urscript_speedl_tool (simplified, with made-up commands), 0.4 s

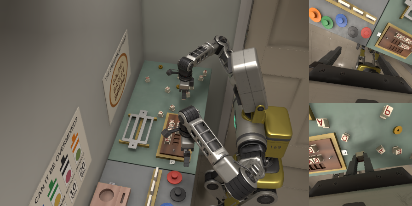R 136 1301 1335, 0 100 1, 13 -1 99, 19. L 108 1139 848, 0 100 0, 4 0 100, 110. Base. Camera 1382, -1 71 70, 100 2 0

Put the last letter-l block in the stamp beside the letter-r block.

right: speedl(in_tool([0.026, -0.251, 0.001, -0.01, 0.00, -1.60]), a=5)
right: rq_move(255)
left: speedl(in_tool([0.000, 0.000, 0.000, 0.00, 0.00, 0.00]), a=5)
left: rq_move(0)
set_base([0.000, 0.000, 0.000])
